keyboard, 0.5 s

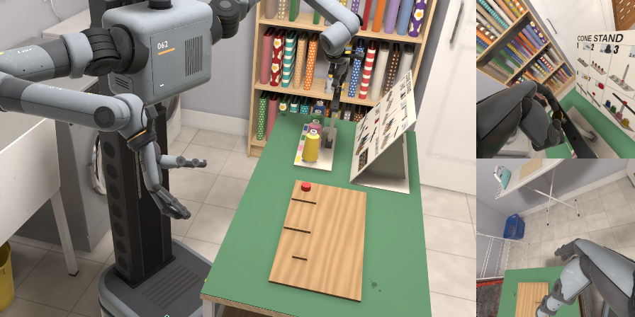R -73 623 839, 89 45 7, -27 64 -72, 96, tips 17 -13 122, 29 106 123, 6 107 125, -18 107 121. L 369 660 1510, 0 100 1, -40 1 -92, 8, tips 17 -28 107, 25 -60 109, 6 -44 65, -13 -42 58. Base. Camera 916, 2 54 84, 100 -4 0

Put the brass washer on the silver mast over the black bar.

L> a1 f7 x3 index 0 2 0
